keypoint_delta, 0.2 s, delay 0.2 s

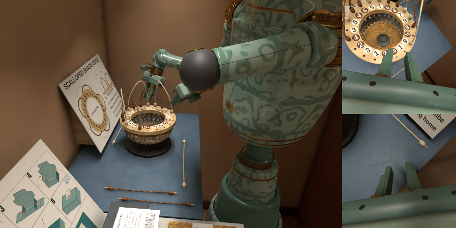R -108 547 1255, -34 88 -32, -78 -7 62, 26. L 34 423 936, -45 72 53, 76 0 65, 24. Base. Camera 651, 1 46 89, 100 -3 0

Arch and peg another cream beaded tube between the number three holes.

R459530515 L500500500 B500500500
